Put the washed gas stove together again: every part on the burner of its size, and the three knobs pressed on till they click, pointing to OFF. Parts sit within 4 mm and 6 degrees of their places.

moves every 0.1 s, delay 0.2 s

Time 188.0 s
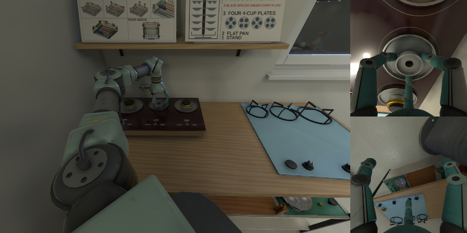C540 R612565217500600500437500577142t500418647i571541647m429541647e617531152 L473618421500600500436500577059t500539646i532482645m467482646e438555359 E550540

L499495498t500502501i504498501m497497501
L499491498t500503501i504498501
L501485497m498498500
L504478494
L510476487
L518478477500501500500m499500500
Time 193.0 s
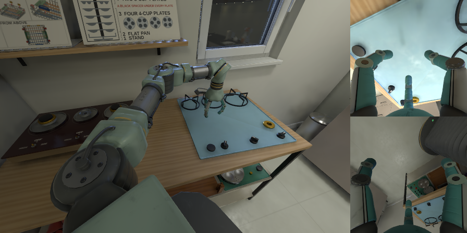C540 R610564217500600500436500577142t500418647i571541647m429541647e616531152 L549613393500600500464500593077t500547647i540477646m459476646e485552362 E550540

B546487465
B551486461
B552485460
B552485460
B550486461
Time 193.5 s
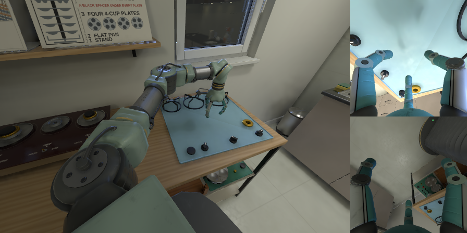C540 R612565218499600500437500577142t500418647i571541647m429541647e616531152 L551614393500600500464500593077t500547647i540477646m459476646e487552361 E550540

B545487464
B539489469
B531491476
B522494483
B511497491
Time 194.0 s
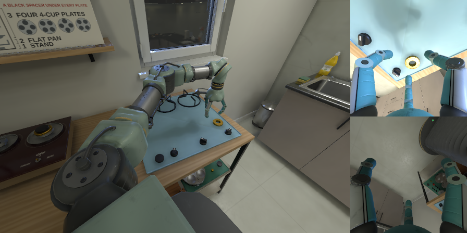C540 R611565217500600500437500577142t500418647i571541647m429541647e615531151 L550614392500600500464500593077t500547647i540477646m459476646e485552361 E550540

hold
hold
hold
hold
hold
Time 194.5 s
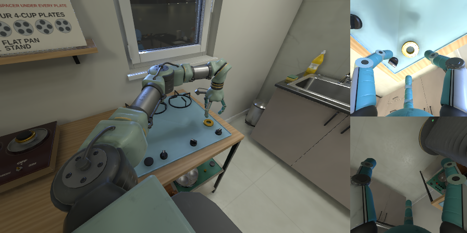C540 R611565217500600500437500577142t500418647i571541647m429541647e616531151 L549613392500600500464500593077t500547647i540477646m459476646e485552362 E550540

hold
hold
hold
hold
hold
